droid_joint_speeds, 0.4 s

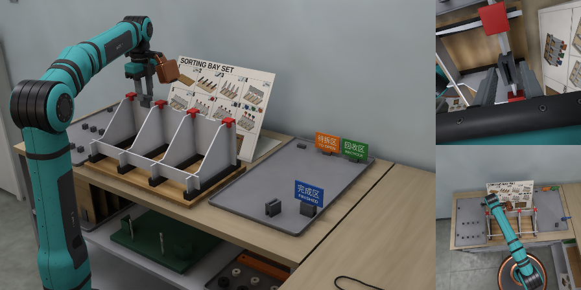R joints -10 0 90 0 89 112, 647 106 202, 0 0 -100, 98 -20 0, 35. Base. Camera -730 -896 827, 79 42 -44, 45 -89 -5

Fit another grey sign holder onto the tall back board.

[0.15, -0.07, -0.09, 0.00, 0.16, -0.36, 0.65, 0.000, 0.000, 0.000]
